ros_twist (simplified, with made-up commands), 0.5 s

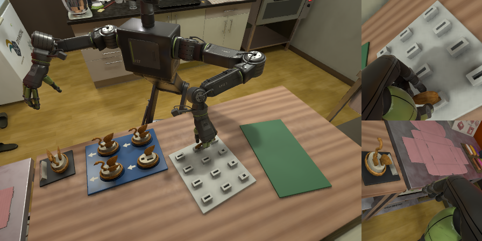R 493 -267 197, 1 0 -100, 100 -8 1, 96, tips 15 -12 123, 21 106 124, 4 106 125, -13 107 122, -28 104 102. L 420 386 55, -8 -9 -99, -68 -72 12, 9, tips 15 -30 124, 15 -64 125, 6 -43 74, -10 -40 66, -21 -39 60. Base. Camera 912 444 728, -65 -19 -73, -30 95 2

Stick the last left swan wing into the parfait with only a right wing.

right_twist: {linear: {x: 0.000, y: 0.000, z: 0.000}, angular: {x: 0.00, y: 0.00, z: 0.00}}
right_gripper: {position: 0.096}
right_thumb: {thumb_x: 0.000, thumb_y: 0.000, thumb_z: 0.000}
right_index: {index_x: 0.000, index_y: 0.000, index_z: 0.000}
right_middle: {middle_x: 0.000, middle_y: 0.000, middle_z: 0.000}
right_ring: {ring_x: 0.000, ring_y: 0.000, ring_z: 0.000}
right_little: {little_x: 0.000, little_y: 0.000, little_z: 0.000}
left_twist: {linear: {x: 0.000, y: 0.000, z: 0.000}, angular: {x: 0.00, y: 0.00, z: 0.00}}
left_gripper: {position: 0.000}
left_thumb: {thumb_x: 0.000, thumb_y: -0.011, thumb_z: 0.000}
left_index: {index_x: 0.001, index_y: 0.019, index_z: 0.000}
left_middle: {middle_x: 0.000, middle_y: 0.000, middle_z: 0.000}
left_ring: {ring_x: 0.000, ring_y: 0.000, ring_z: 0.000}
left_little: {little_x: 0.000, little_y: 0.000, little_z: 0.000}
cmd_vel: {linear: {x: 0.000, y: 0.000}, angular: {z: 0.000}}
